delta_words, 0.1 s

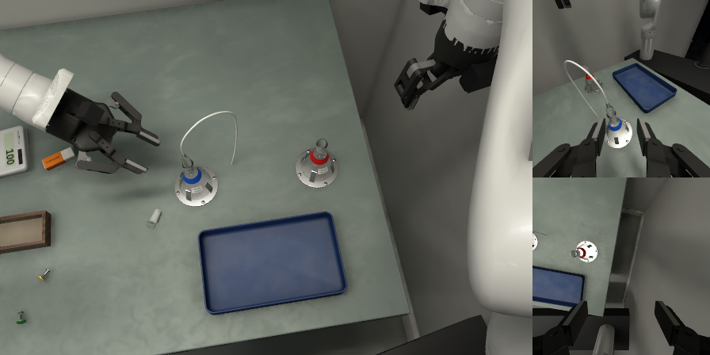R 239 603 377, 0 100 0, 94 0 34, 85. L -217 719 339, 80 54 -25, -36 10 -93, 43. Camera 886, -1 93 38, 100 1 0

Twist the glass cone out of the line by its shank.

R right 0 L right 3 down 13 away 8 tipnear 5 ccw 5 tipright 6 close 14
